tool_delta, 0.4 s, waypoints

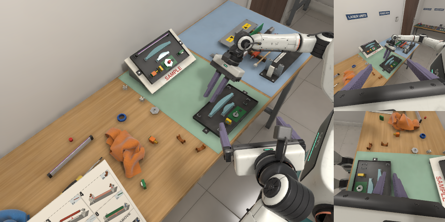R 162 888 733, -43 84 -35, -64 0 77, 25. L 197 572 378, 4 50 87, 99 -13 3, 128. Base. Camera 963, -1 80 60, 100 2 0

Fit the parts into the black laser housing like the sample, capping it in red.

R563555542487497522541 L500500500 B500500500
